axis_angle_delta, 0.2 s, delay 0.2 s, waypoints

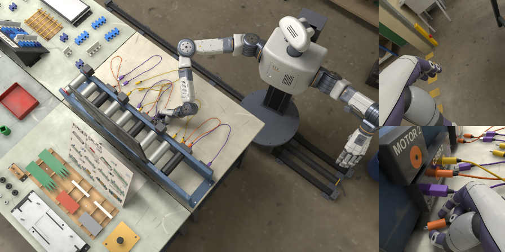R 637 -468 13, 70 -14 -70, -19 -98 0, 13, tips 16 27 124, 15 66 125, 6 44 74, -10 40 66, -21 40 59. L 450 399 417, 0 0 -100, -100 0 0, 96, tips 15 12 123, 21 -106 124, 4 -106 125, -13 -107 122, -28 -104 102. Base. Camera 1171 133 1880, -31 -22 -93, -52 85 -3

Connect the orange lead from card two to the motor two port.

right position: 0.0 0.0 -0.2; rotation: 0.24 -0.92 -0.30 0.1; gripper: 0.5; thumb: -0.1 0.5 0.0; index: 0.0 -0.6 0.1; middle: 0.0 0.0 0.0; little: 0.0 0.0 0.0
left position: 0.0 0.0 0.0
base: 0.0 0.0 0.0
